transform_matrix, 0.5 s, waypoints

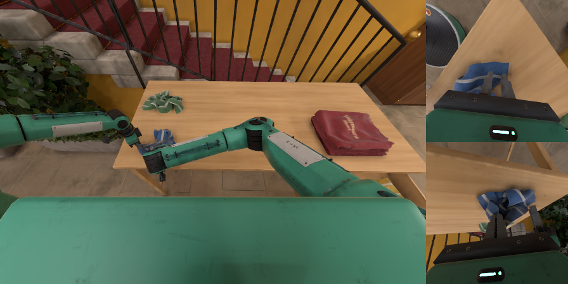R 466 248 921, 62 22 -75, -35 93 -2, 3. L 524 404 867, -1 -1 -100, 84 54 -2, 19. Base. Head 0 57. Camera 125 4 1532, 54 0 -84, 0 -100 0
right matrix: -0.696 -0.354 0.624 0.466 -0.277 0.935 0.221 0.248 -0.662 -0.019 -0.749 0.921; gripper: 0.003
left matrix: -0.535 0.845 -0.014 0.524 0.845 0.535 -0.011 0.404 -0.002 -0.018 -1.000 0.867; gripper: 0.019
base: 0.000 0.000 0.000
head: 0.002 1.001

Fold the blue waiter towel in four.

right matrix: -0.696 -0.355 0.624 0.466 -0.278 0.935 0.222 0.248 -0.662 -0.019 -0.749 0.921
left matrix: -0.601 0.798 -0.042 0.527 0.799 0.600 -0.036 0.422 -0.004 -0.055 -0.998 0.867; gripper: 0.044
head: 0.002 0.999
